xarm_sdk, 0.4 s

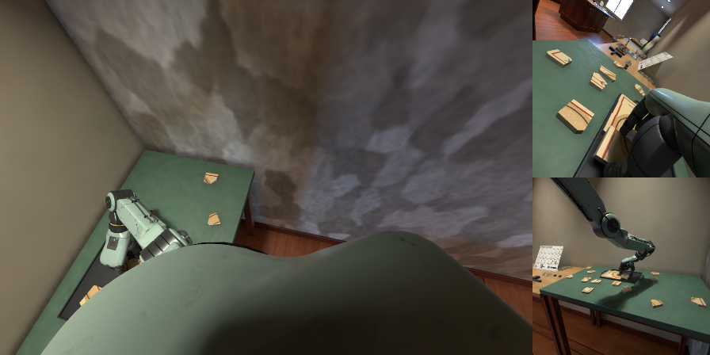R 531 231 48, -10 13 -99, -61 77 17, 31, tips 19 22 149, 19 90 150, 8 54 76, -14 52 67. Base. Camera 84 -43 945, 41 -33 -85, -62 -78 0
arm.set_servo_cartesian([530.7, 231.1, 47.6, 170.3, 0.2, -141.6])
arm.set_gripper_position(229)
arm.move_thumb(19.3, 21.9, 148.6)
arm.move_index(19.2, 90.1, 150.1)
arm.move_middle(8.3, 53.9, 75.8)
arm.move_ring(-13.8, 52.0, 67.0)
base.move(0.0, 0.0, 0.0)

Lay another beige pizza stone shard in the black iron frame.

arm.set_servo_cartesian([529.9, 231.0, 30.9, 170.3, 0.1, -141.7])
arm.set_gripper_position(114)
arm.move_thumb(19.5, 31.9, 147.7)
arm.move_index(20.6, 79.2, 148.0)
arm.move_middle(8.3, 53.1, 76.3)
arm.move_ring(-13.8, 52.0, 66.9)
base.move(0.2, 0.0, 0.0)
